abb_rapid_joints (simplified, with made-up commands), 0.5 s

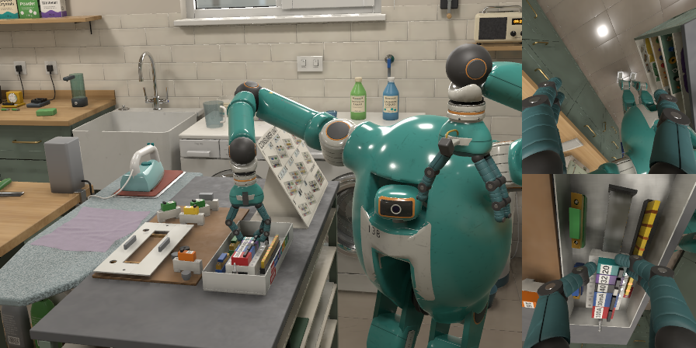R joints 66 110 -63 138 101 -73 -86, 276 -355 968, -1 3 -100, -66 75 3, 34, tips 0 -27 145, 12 16 145, -12 33 148. L joints 119 81 -72 92 -63 114 -46, 406 305 1247, 0 0 -100, 0 -100 0, 126, tips 0 75 145, 12 -74 147, -12 -74 147. Torso joints 481. Base. Camera 1390 789 1647, -68 -67 -30, -69 72 -5
T_ROB_R: MoveAbsJ [65.8,109.6,-62.8,137.5,100.7,-72.5,-86.3], v10, fine, tool0;
T_ROB_R: g_MoveTo 34.1;
T_ROB_R: Set_thumb [0.0,-26.5,145.3];
T_ROB_R: Set_index [11.5,15.9,144.5];
T_ROB_R: Set_middle [-11.5,33.3,148.5];
T_ROB_L: MoveAbsJ [118.7,80.6,-72.4,91.9,-62.6,114.0,-46.0], v10, fine, tool0;
T_ROB_L: g_MoveTo 126.1;
T_ROB_L: Set_thumb [0.0,75.1,145.4];
T_ROB_L: Set_index [11.5,-74.1,146.5];
T_ROB_L: Set_middle [-11.5,-74.1,146.5];
Set_torso [481.3];
Set_base [0.0,0.0,0.0];

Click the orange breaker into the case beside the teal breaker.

T_ROB_R: MoveAbsJ [70.2,110.3,-58.1,133.5,107.7,-80.1,-85.9], v100, fine, tool0;
T_ROB_R: g_MoveTo 85.5;
T_ROB_R: Set_thumb [0.0,-51.8,145.4];
T_ROB_R: Set_index [11.5,49.7,147.0];
T_ROB_R: Set_middle [-11.5,50.3,147.2];
